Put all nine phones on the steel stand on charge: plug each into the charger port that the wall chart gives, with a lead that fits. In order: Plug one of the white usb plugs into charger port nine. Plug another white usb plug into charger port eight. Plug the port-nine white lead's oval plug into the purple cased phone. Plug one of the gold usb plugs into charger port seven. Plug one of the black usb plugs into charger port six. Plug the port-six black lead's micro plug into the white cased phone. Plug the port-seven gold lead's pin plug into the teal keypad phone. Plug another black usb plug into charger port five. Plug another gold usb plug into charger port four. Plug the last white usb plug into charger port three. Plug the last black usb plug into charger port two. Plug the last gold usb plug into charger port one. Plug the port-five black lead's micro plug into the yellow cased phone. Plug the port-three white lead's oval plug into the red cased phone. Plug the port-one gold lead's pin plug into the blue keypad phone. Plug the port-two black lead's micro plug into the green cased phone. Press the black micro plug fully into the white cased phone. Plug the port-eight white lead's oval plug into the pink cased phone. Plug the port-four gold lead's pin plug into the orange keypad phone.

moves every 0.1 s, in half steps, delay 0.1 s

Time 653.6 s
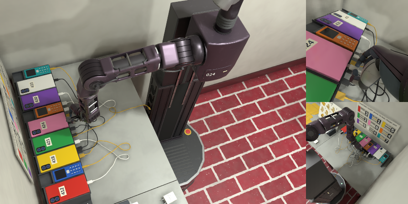C557 R449838432471595485467504594002t515528590i516548592m506538552r492536547l482535543e479730417

R497500496
R497500496t502507497i501493496
Rt502508497i501492495
Rt503509496i502490494
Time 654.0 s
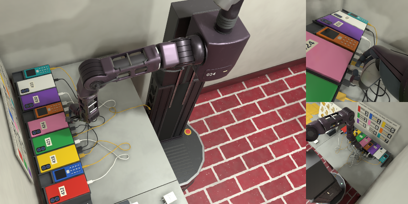C557 R449838432471595485467504594002t515528590i515548592m506538552r492536547l482535543e479730417

Rt503511495i502489493
Rt503512494i503488492
R497500496499502502500t503518490i502483487m500499501
R496500495t504521487i502480484
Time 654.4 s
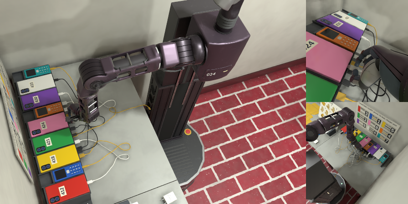C557 R449837432471594485467504594002t515528590i517548592m506538552r492536547l482535543e479730417

R496500495500502500500t505523486i505479484
R494498494500502500500t505523485i505479483
R493500492
hold
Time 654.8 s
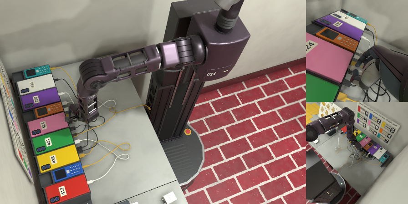C557 R449837432470594486469505595001t514528590i515548592m506537553r492536547l482535543e479731417

hold
hold
R499500497500498500500t506520488i505480486
R504500500500496500500t505518489i504482487
R510500503500496500500t505517491i504483489
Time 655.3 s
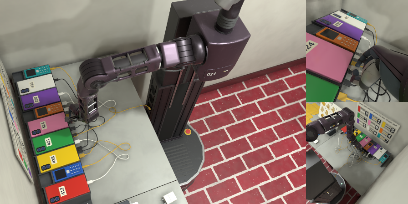C557 R449837432470594486469505595001t514528590i515548592m506537553r492536547l482535543e479731417

R513500505t504516491i504485489
R517498507t503513493i503487491
R517498507t501508496i502492495m500501499
R511498504t501506497i501494496
